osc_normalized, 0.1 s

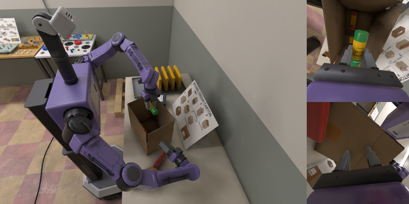R 469 -259 138, -38 92 -12, -68 -19 71, 49. L 428 -88 311, 0 -1 -100, 97 26 0, 33. Base. Camera 288 -663 961, 18 67 -72, 97 -25 1

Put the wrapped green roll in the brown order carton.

[0.000, 0.000, 0.000, 0.000, 0.000, 0.000, -0.05, 0.000, 0.000, 0.000, 0.000, 0.000, 0.000, 0.36, 0.000, 0.000, 0.000]
